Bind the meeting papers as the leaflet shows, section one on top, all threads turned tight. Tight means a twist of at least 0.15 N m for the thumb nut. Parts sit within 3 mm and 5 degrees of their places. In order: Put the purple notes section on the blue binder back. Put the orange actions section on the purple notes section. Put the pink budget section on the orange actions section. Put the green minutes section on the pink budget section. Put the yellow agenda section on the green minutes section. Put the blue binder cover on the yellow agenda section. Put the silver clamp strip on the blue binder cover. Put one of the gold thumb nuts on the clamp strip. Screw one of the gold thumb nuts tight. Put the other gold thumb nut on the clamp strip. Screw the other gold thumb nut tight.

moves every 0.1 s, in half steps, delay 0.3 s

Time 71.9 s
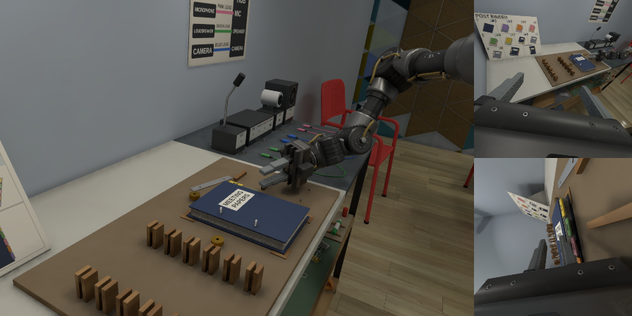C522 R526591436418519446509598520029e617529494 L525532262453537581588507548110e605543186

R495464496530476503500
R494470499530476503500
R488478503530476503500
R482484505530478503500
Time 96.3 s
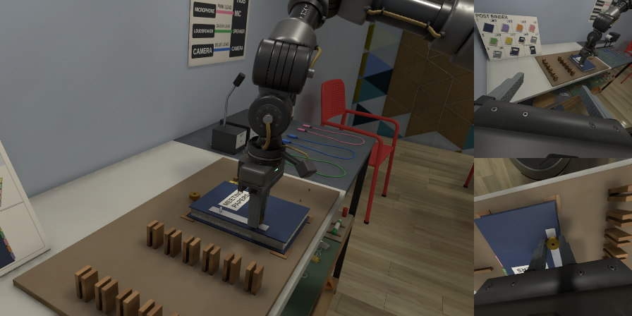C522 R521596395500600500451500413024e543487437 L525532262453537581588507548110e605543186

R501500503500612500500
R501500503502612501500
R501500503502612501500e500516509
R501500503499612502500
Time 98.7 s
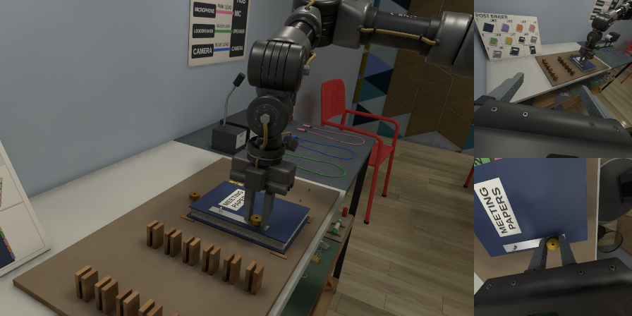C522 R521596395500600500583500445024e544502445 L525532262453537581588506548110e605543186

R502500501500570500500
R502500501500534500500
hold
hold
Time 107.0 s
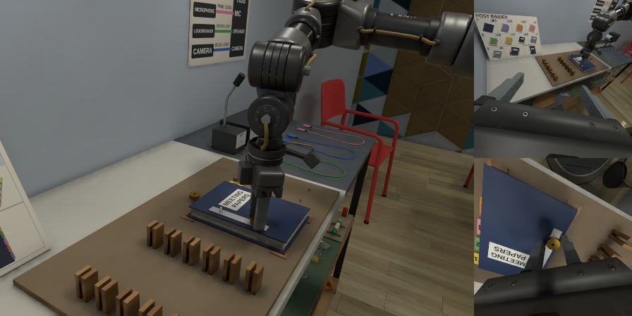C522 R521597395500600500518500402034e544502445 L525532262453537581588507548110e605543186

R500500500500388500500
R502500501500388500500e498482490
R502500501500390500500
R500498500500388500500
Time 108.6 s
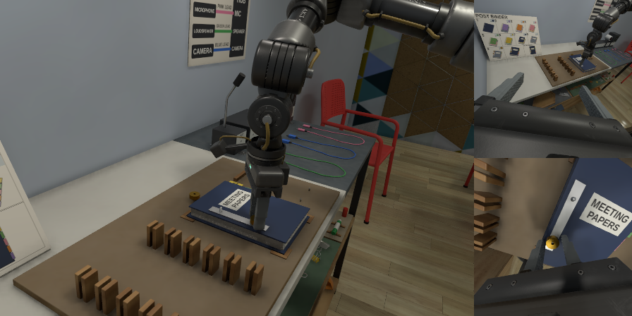C522 R521596395500600500477500597034e543489439 L525532262453537581588507548110e605543186

R499500502500388500500
R499500502501390498500e500504504
R500500500501388498500
R500500500498390499500
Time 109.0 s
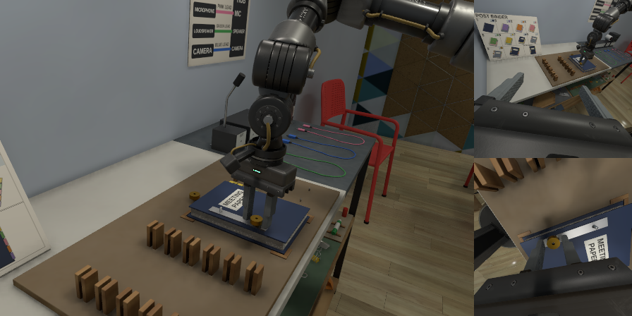C522 R521596395500600500414500552034e543489439 L525532262453537581588507548110e605543186

R500500500498388499500e501502503
R500500500500390500500
R500500500500390500500
R502500501500394500466
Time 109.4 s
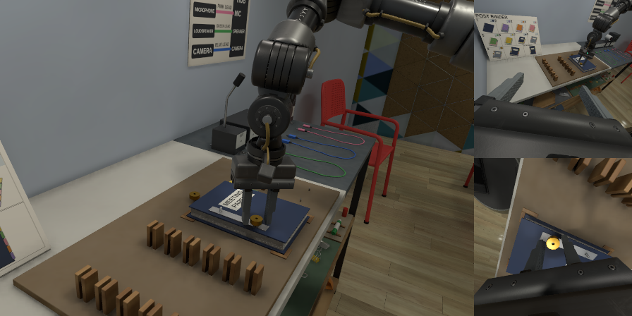C522 R521596395500600500403500474034e543489438 L525532262453537581588507548110e605543186

R500498500500428500500
R500500500500468500500
R502500501500490500500
hold
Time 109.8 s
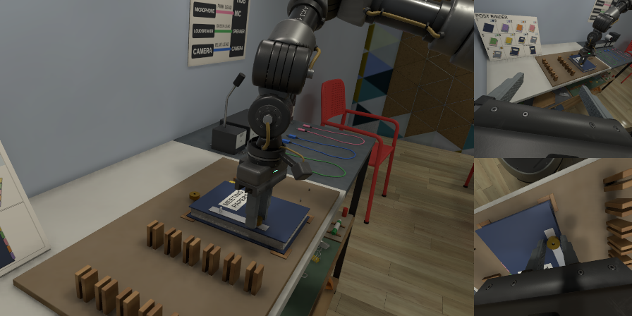C522 R521596395500600499447499415025e543488438 L525532262453537581588507548110e605543186

hold
hold
hold
hold
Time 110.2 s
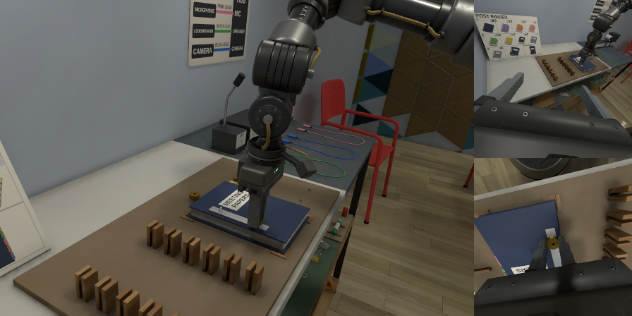C522 R521596395499600499455499411023e543487437 L525532262453537581588507548110e605543186

R502500501501546498500
R502500501501590498500
R502500501500610500500
R502500501500610500500e501512507
R502500501500612500500
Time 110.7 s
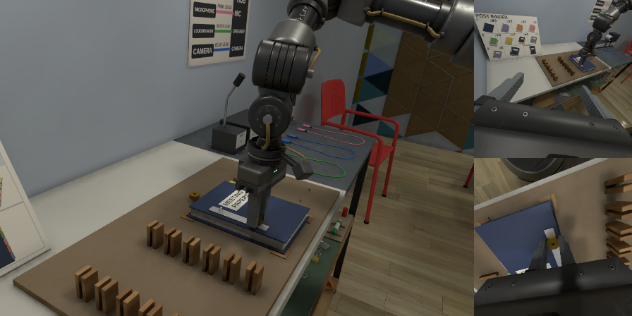C522 R521596395500600500437500423023e543488438 L525532262453537581588507548110e605543186

R502500501500608500500
R502500501500584500500
R500500500500466500500
hold
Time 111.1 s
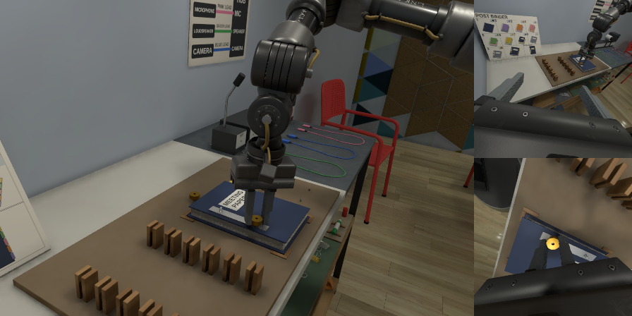C522 R521596395500600500400500490023e543491440 L525532262453537581588506548110e605543186

hold
hold
hold
R502500501500518500500
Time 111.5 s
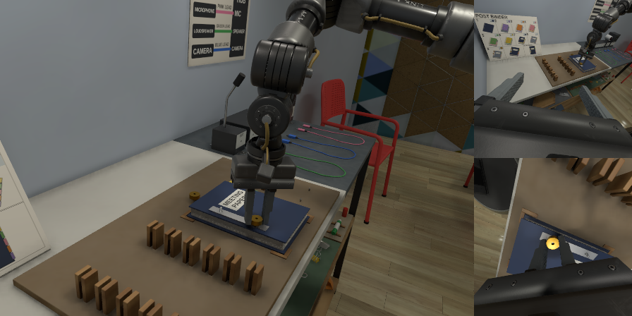C522 R521596395500600500401500485023e543492440 L525532262453537581588507548110e605543186

R502500501500534500500
R500500500500544500500
R500500500500542500500
R500500500500530500500
Re500496500
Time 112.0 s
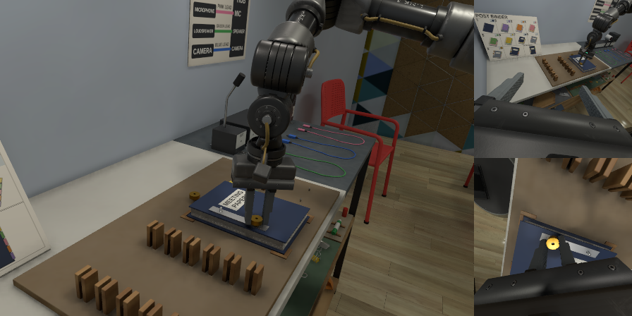C522 R521596395500600500400500495023e543492441 L525532262453537581588507548110e605543186

hold
hold
hold
R502500501500502500513
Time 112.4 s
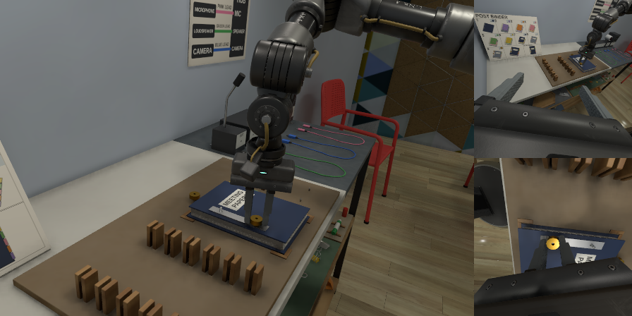C522 R521596395500600500401500515023e543493441 L525532262453537581588507548110e605543186

hold
hold
hold
R496490503499502502504
R493472506498508504500
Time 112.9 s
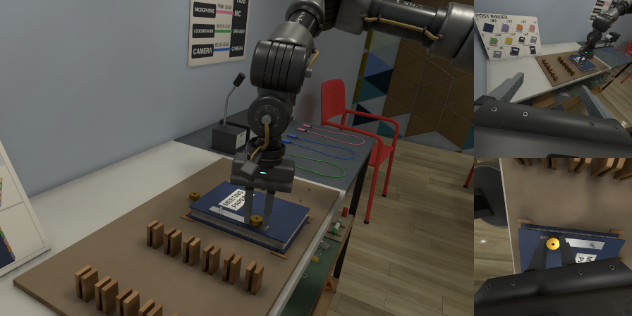C522 R521596395500600500401500516031e543493441 L525532262453537581588507548110e605543186

R488464512497518505500
R481470517495528506500
R476482522494534508500
R475490526496538509500
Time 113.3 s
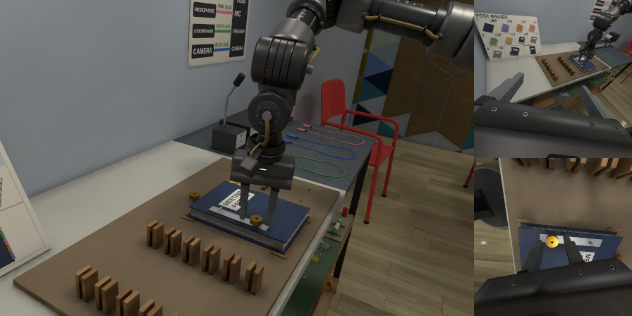C522 R520594396499600500402499518040e544491442 L525532262453537581588507548110e605543186

R475494526496538509500
R474496523495538511500
R473498525495538511500
R475500526495538511500
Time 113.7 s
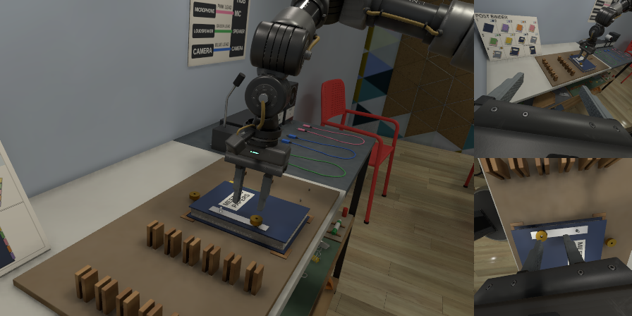C522 R516589400493600497409495541040e547490448 L525532262453537581588507548110e605543186

R475500526493536510500
R475500526493538510500e513502519
R475500526495538511500
R475500526495538511500
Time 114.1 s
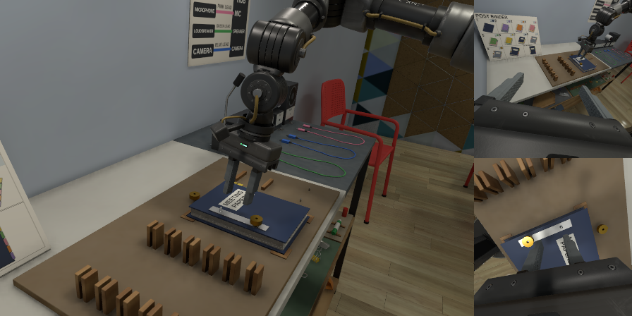C522 R511589404486599496422491561040e550491453 L525532262453537581588507548110e605543186

R475500526495536511500
R474500527496536509500
R474502527496538509500
R475502526495538511500
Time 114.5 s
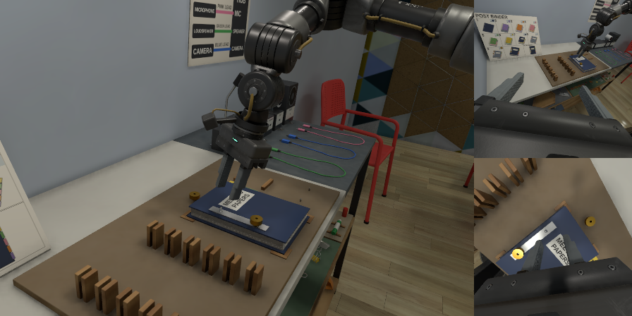C522 R505589410477597497445489583040e552493456 L525532262453537581588507548110e605543186

R475502526495538511500
R474500527493536510500
R476502528493538510500
R476504528495538511500
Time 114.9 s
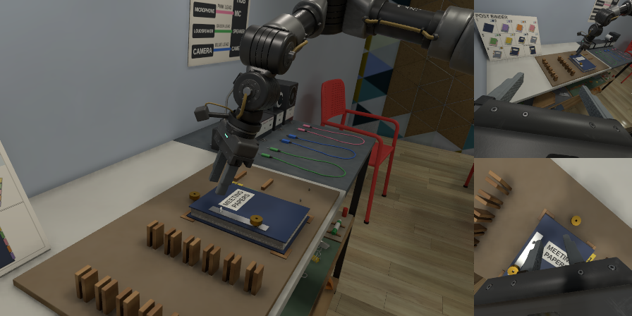C522 R499589416470595501470490595040e553495458 L525532262453537581588507548110e605543186

R476508526496536509500
R475510526496536509500
R476514526495536511500
R476520526495536511500
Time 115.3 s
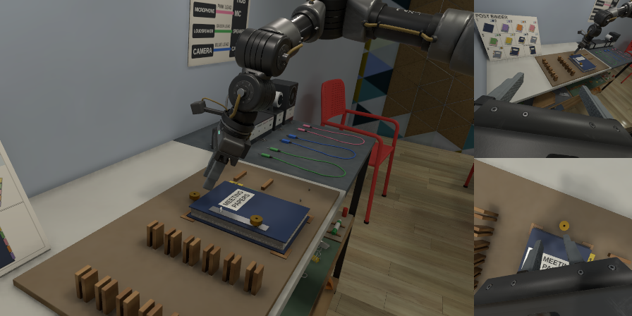C522 R495590421465594505494493600040e554498460 L525532262453537581588507548110e605543186

R479524525496534509500e493518492
R485522517497524505500
R491512509498514504500
hold
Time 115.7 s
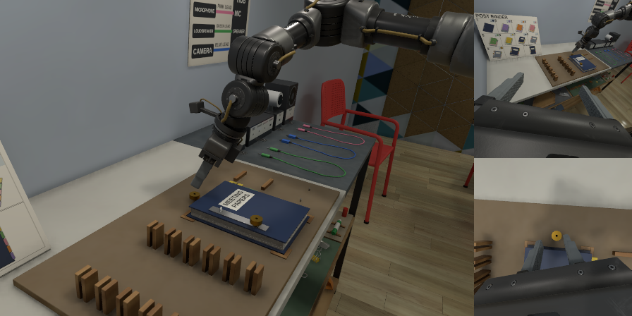C522 R489593427460591512524498597040e553502459 L525532262453537581588507548110e605543186

hold
hold
R500514500
R500530500
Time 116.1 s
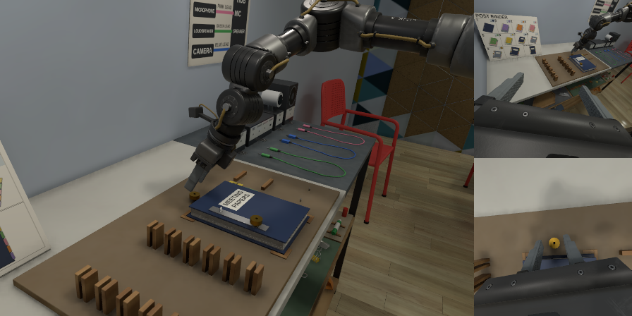C522 R487596430460590516536500593040e552504458 L525532262453537581588507548110e605543186

R501538498
R500532500
R502520501
hold
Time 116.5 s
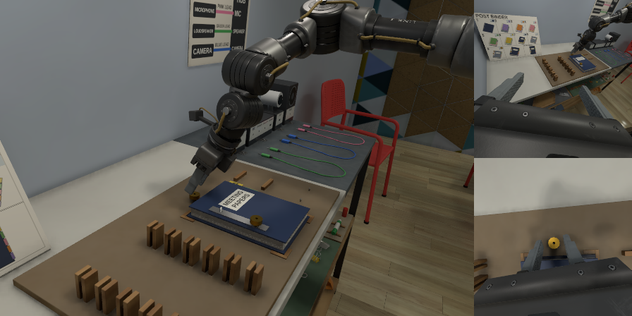C522 R487599430460590516536500593040e552506458 L525532262453537581588507548110e605543186

hold
R500500500500500500460
R500500500
hold
